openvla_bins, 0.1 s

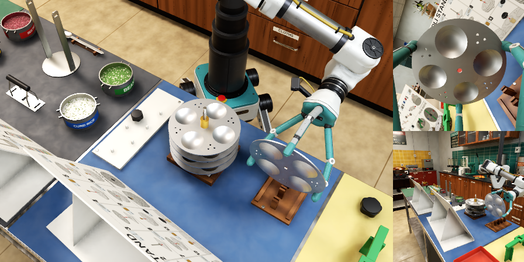R 177 78 835, -56 75 -35, 10 48 87, 162, tips 0 -86 200, 75 45 200, -75 45 200. Base. Camera 879, 0 -62 -79

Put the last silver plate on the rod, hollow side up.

126 122 125 140 134 123 214 128 128 128 128 128 128 128 128 128 128 128 128
